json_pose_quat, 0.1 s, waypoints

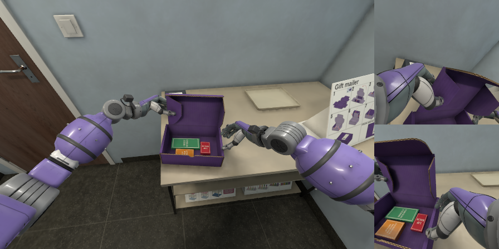R 514 -109 906, -1 58 -81, 100 -4 -4, 57, tips 18 11 124, 21 83 125, 4 82 125, -12 83 122. L 601 102 971, 2 -91 -42, -100 -3 0, 12, tips 16 -28 124, 21 -56 125, 4 -55 124, -13 -53 122. Base. Camera 148 6 1357, 70 6 -71, 9 -100 0
{"right": {"position": [0.514, -0.109, 0.906], "rotation": [0.225, -0.691, -0.656, -0.206], "gripper": 0.057, "thumb": [0.018, 0.011, 0.124], "index": [0.021, 0.083, 0.125], "middle": [0.004, 0.082, 0.125], "ring": [-0.012, 0.083, 0.122]}, "left": {"position": [0.601, 0.102, 0.971], "rotation": [0.375, 0.605, -0.588, 0.384], "gripper": 0.012, "thumb": [0.016, -0.028, 0.124], "index": [0.021, -0.056, 0.125], "middle": [0.004, -0.055, 0.124], "ring": [-0.013, -0.053, 0.122]}, "base": [0.000, 0.000, 0.000]}

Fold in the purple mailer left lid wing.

{"right": {"position": [0.513, -0.107, 0.897], "rotation": [0.223, -0.693, -0.655, -0.203], "gripper": 0.054, "thumb": [0.015, 0.013, 0.124], "index": [0.021, 0.082, 0.126], "middle": [0.004, 0.081, 0.125], "ring": [-0.013, 0.083, 0.121]}, "left": {"position": [0.602, 0.106, 0.970], "gripper": 0.014, "thumb": [0.016, -0.027, 0.123], "index": [0.020, -0.058, 0.124], "middle": [0.004, -0.058, 0.124], "ring": [-0.013, -0.056, 0.122]}}
